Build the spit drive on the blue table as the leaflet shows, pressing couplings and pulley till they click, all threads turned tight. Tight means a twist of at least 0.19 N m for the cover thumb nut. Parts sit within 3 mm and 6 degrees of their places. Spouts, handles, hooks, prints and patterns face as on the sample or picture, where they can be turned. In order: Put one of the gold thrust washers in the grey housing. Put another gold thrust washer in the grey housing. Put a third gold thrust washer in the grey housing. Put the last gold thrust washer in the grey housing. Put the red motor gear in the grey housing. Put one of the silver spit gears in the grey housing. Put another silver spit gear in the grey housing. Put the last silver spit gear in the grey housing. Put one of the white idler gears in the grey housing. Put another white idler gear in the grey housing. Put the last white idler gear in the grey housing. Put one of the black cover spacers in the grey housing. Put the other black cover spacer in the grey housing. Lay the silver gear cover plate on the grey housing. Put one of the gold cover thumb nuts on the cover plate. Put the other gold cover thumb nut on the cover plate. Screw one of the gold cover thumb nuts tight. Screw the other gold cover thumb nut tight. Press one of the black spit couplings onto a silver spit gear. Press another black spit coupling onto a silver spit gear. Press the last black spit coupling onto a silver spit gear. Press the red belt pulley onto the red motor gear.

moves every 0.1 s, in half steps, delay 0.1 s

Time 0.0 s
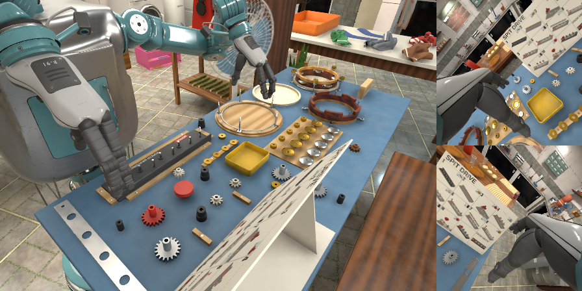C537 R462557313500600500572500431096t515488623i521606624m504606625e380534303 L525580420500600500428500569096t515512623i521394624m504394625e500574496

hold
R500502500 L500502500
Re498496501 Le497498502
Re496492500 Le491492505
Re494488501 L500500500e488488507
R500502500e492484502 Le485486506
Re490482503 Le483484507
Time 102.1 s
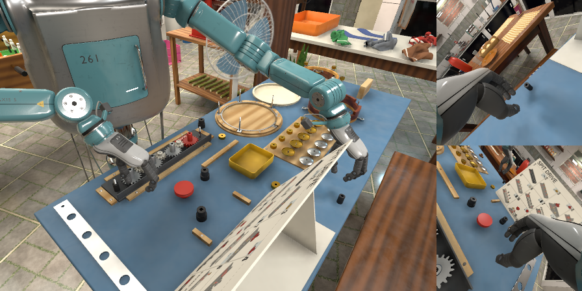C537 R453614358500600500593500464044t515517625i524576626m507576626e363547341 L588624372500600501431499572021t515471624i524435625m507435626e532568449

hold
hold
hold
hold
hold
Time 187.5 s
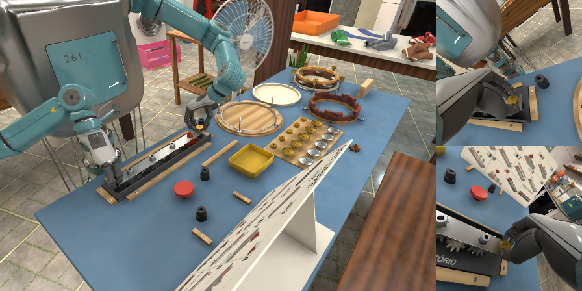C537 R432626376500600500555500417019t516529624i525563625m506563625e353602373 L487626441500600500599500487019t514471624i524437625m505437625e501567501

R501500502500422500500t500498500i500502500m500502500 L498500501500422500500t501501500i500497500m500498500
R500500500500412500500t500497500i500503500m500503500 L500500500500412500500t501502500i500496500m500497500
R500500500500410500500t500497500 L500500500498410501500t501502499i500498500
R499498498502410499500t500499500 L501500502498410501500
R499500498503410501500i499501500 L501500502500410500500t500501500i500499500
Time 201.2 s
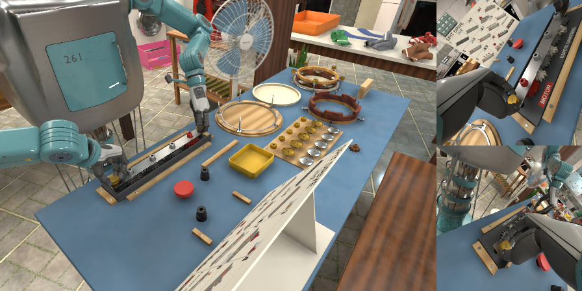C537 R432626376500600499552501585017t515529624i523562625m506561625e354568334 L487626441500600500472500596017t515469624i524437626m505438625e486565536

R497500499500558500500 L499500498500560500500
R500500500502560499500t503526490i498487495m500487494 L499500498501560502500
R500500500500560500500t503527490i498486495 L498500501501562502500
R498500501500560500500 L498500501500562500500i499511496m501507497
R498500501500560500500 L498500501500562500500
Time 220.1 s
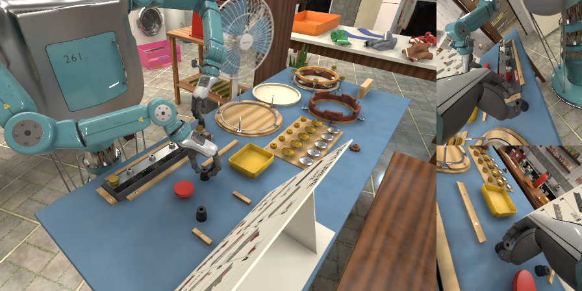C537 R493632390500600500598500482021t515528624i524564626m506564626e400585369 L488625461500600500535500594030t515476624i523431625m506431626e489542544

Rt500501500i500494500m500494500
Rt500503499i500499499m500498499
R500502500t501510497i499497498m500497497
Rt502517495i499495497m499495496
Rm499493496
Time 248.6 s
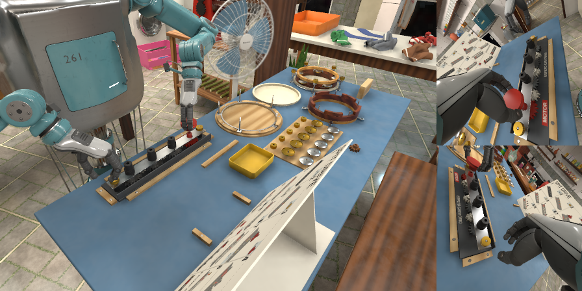C537 R431614367499600500600501499028t515525624i524568625m506568625e340573340 L479617432500600500497500600045t515483624i524423625m506423625e489571528

L500508500
hold
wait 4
L500500500
L498502501
L498504501
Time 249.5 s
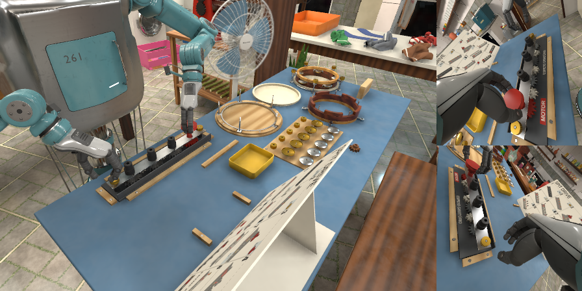C537 R431614367499600500600501500028t515525624i524568625m506568625e340573340 L479619432500600500497500600045t515483624i524423625m506423625e489571528

L498506501
L500506500
L500508500
L500510500
L500510500
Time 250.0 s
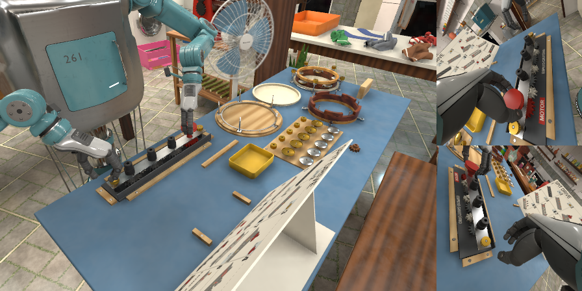C537 R431614367499600500600501500028t515525624i524568625m506568625e340573340 L479620432499600500497500600045t515483624i524423625m506423625e488572528

L500508500
hold
hold
hold
L500502500t501475494i499512498m499512497
L500506500t502469492i499515498m499515496
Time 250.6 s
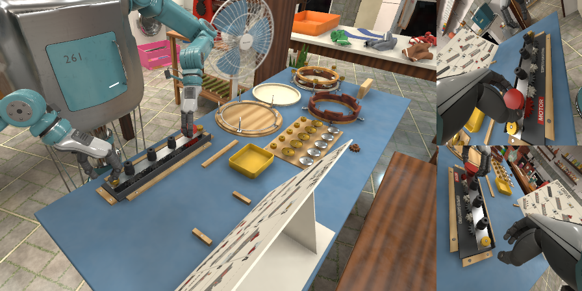C537 R431614367499600500600501500028t515525624i524568625m506568625e340573340 L479622432499600500497500600045t515483624i524423625m506423625e488572528

L498510501t502469492
L499512503i499516497m500516496
L501516502m500515496
L501520502
L499524503
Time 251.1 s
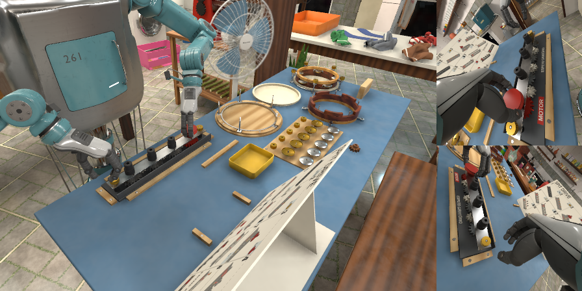C537 R431614367499600500600501500028t515525624i524568625m506568625e340573340 L479622431500600499497501600043t514482624i525424625m506424625e487572528

R502500499 L499528503t504468491i497515497
L499532503503498501500
L502536503
L502540503
L503500501503500501500
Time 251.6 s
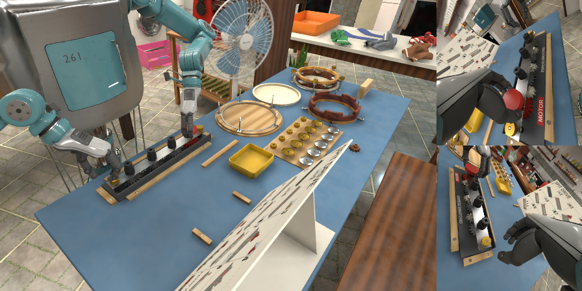C537 R430614367499600500600501500028t515525624i524568625m506568625e340573340 L478623431500600498497502600044t514484624i524425625m506425624e487573528

hold
hold
hold
hold
hold
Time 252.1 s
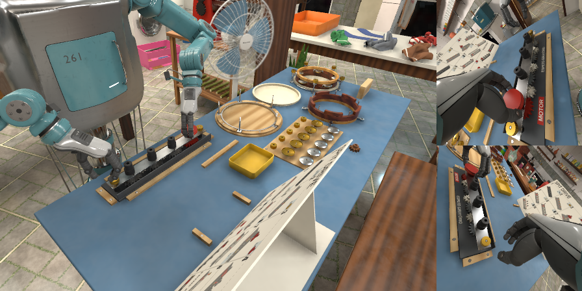C537 R431614367499600500600501499028t515525624i524568625m506568625e340573340 L479623431500600499497501600043t515483624i524425625m506424625e487573527

L499502503502500499500t501480497i499509499m500509498
L499500503502502499500t500497500i500502500m500502500
L499500503t500501500i500499500m500499500
Lt500501500i500499500m500499500
Lt500501500i500498500m500498500
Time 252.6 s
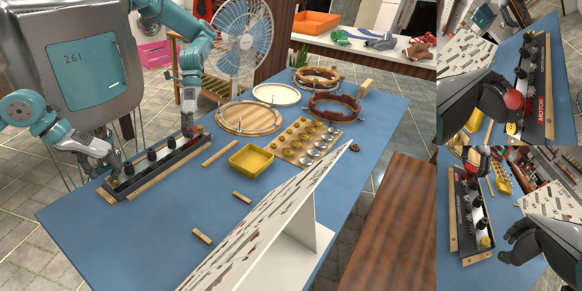C537 R431614367499600500600501499028t515525624i524568625m506568625e340573340 L479623432500600500497500600048t515485624i524422625m505422625e488573528

Lt500502500i500498500m500498500
Lt500507500i500493500m500493500
Lt500508500i500490500m501489500
Lt500506500i500493500m501493500
Lt500502500i500498500m501498500
hold
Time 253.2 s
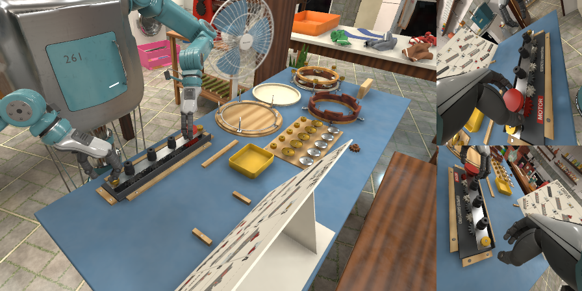C537 R431614367499600500600501500028t515525624i524568625m506568625e340573340 L479623432500600500497500600065t515493625i524413625m506412625e488573528

L500490500
L500474500
L503454510
L508434526
L511432544
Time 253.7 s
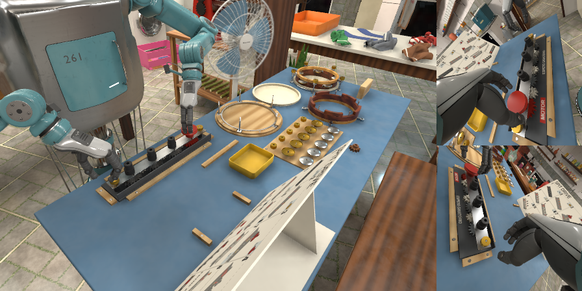C537 R431614367499600500600501500028t515525624i524568625m506568625e340573340 L479614434500600500497500600064t515493625i524414625m507413625e490567530

L513446555
L513466550
L509482536
L505494520
L503498510
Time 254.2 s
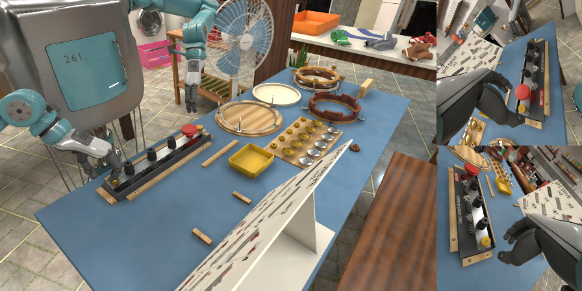C537 R431614367499600500600501500028t515525624i524568625m506568625e340573340 L482605445500600500497500600064t515493625i524414625m507413625e490550540

hold
hold
hold
hold
hold
